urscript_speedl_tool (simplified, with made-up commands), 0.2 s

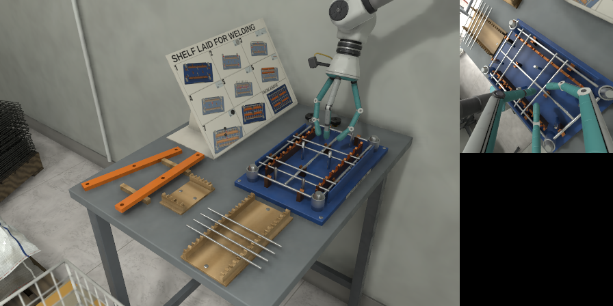R 235 559 936, -22 91 -34, 46 41 79, 33, tips 0 -7 200, 27 15 200, -27 16 199. Base. Camera 640, -2 55 84, 100 3 0

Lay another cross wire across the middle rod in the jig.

speedl(in_tool([0.039, -0.177, 0.043, -0.18, -0.50, -1.21]), a=5)
rq_move(207)
set_thumb([0.000, 0.000, 0.000])
set_index([0.000, 0.000, 0.000])
set_middle([0.000, 0.000, 0.000])
set_base([0.000, 0.000, 0.00])
